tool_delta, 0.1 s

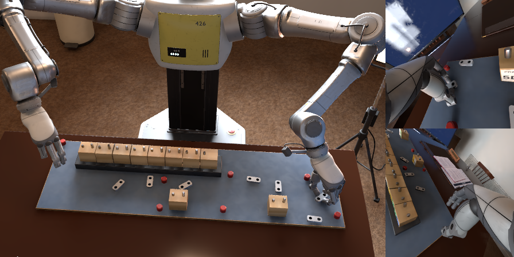R -393 979 833, 0 100 0, 51 0 -86, 60, tips 12 13 134, 26 88 136, 7 89 136, -11 43 71. L 392 1103 765, 3 100 -4, -59 5 81, 6, tips 17 -34 122, 18 -65 124, 7 -47 80, -11 -43 72. Base. Camera 1116, 0 72 69, 100 -1 0

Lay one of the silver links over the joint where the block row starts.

R500500500500500500501t500500500i500500500m500501500r500500499 L500500495500500500494t500494498i501506497m500500496r500500497 B500500500
